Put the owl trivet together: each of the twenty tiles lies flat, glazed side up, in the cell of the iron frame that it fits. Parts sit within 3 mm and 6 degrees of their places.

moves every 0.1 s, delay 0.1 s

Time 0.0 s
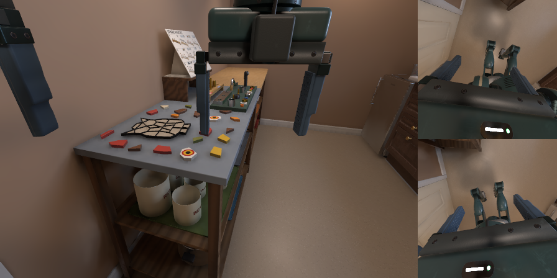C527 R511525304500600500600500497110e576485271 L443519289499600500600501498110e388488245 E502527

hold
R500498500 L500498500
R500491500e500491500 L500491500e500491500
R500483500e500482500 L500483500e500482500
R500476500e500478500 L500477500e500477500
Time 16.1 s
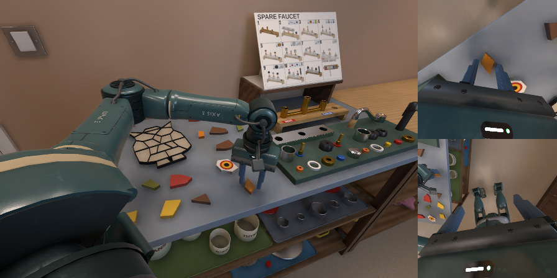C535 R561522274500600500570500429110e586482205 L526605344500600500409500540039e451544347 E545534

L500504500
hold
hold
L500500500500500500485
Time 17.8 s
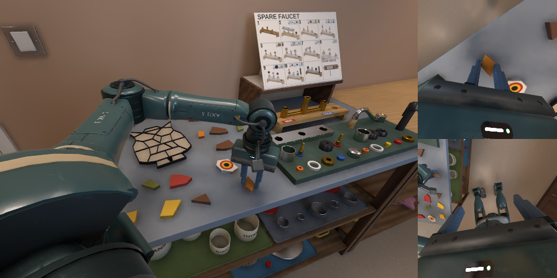C535 R561522274500600500570500429110e586482205 L525604344500600500409500541027e450544347 E545534

L466474525501531500500
L457477532501541500500
L452485536500546500500
L450494537500547500500
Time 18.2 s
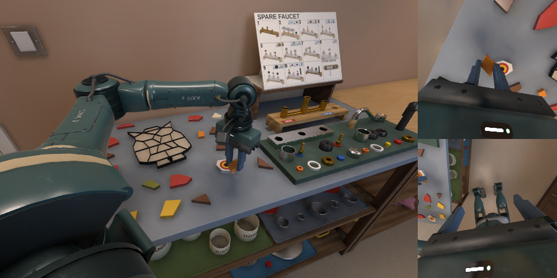C535 R561522274500600500570500429110e586482205 L515595352500600500429500570027e437541344 E545534

L450499537501547500500
L451500536501547500500
L452500536501547500500
L452500536501546500500
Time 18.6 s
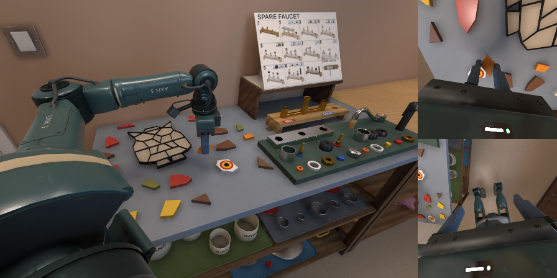C535 R561522274500600500570500429110e586482205 L491592369500600500498500600027e422542338 E545534

L452500536501546500500
L452500536501547500500
L452502535501547500500
L452507535501546500500
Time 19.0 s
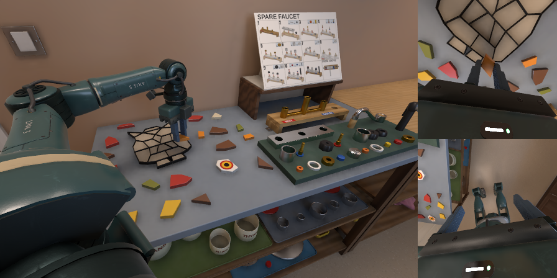C535 R561522274500600501570500429110e586482205 L470592385500600500562500578027e415542334 E545534

L456511533501543500500
L463511528501536501500
L473510521502528501500
L483508513501518500500
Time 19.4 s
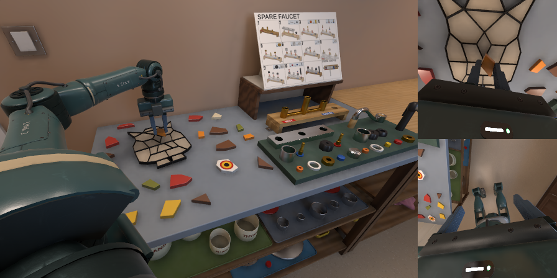C535 R561522274500600500570500429110e586482205 L450596399500600499596500528027e414543333 E545534

L491506508501510500500
hold
L500501501
L500500500500500500500
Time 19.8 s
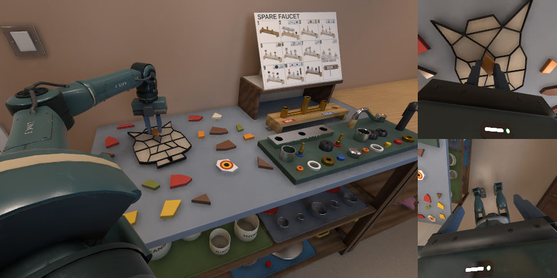C535 R561522274500600500570500429110e586482205 L445598403500600500599500510027e415543334 E545534

hold
hold
L501504499500501500500
L501509499
L501511499
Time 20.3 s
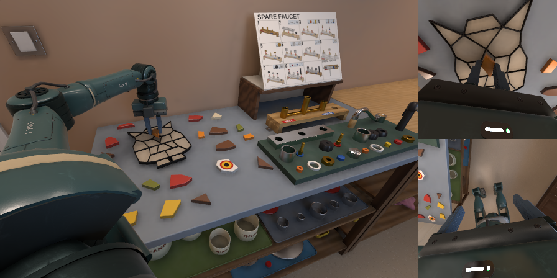C535 R561522274500600500570500429110e586482205 L446599403500600500600500510027e415543334 E545534

L500510500
L500507500
L500505500
hold
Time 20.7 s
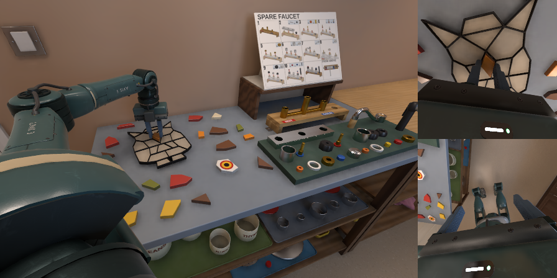C535 R561522274500600500570500429110e586482205 L446603403500600500600500509027e415544334 E545534

L500501500500500500510
L500500500500500500505
hold
L500500500
